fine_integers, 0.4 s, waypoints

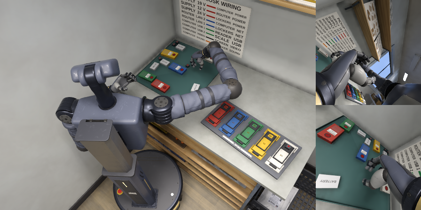R 550 -381 95, -1 0 -100, 65 76 0, 32, tips 15 23 124, 23 70 126, 6 70 125, -10 40 66, -21 39 60. L 268 -24 281, -52 -77 38, -85 41 -34, 52, tips 15 -14 124, 21 -80 125, 4 -80 125, -12 -81 122, -27 -83 109. Base. Camera -494 -379 1154, 57 17 -80, 9 -99 -15
55049,-38082,9464,-10845,-29424,18,3174,1471,2339,12442,2342,6989,12578,613,7037,12531,-977,3996,6619,-2113,3934,5968,26820,-2355,28117,3736,-12095,11816,5188,1515,-1351,12413,2098,-8048,12537,402,-8031,12508,-1246,-8083,12163,-2740,-8268,10909,0,0,0

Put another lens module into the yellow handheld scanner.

62850,-32664,7356,-10892,-29475,9,3191,1483,2314,12445,2348,7042,12556,611,7062,12552,-984,4045,6625,-2054,3938,5988,26818,-2354,28114,3727,-12096,11815,5184,1520,-1284,12405,2095,-8041,12505,403,-8022,12481,-1249,-8046,12158,-2797,-8354,10966,0,1,2
